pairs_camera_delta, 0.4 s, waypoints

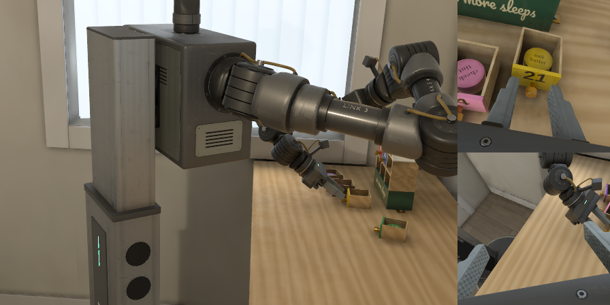R 277 -87 1417, -51 37 78, 79 -16 59, 110. L 336 121 1726, 78 61 9, -13 31 -94, 34. Base. Camera 693, 4 -95 -32

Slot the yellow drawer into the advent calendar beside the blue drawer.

R: position x=+0 y=+0 z=+1 | L: position x=+9 y=+15 z=+4 rotation rx=+0.0 ry=+0.0 rz=-0.1 | base forward=+0 left=+0 turn_left=+0.0
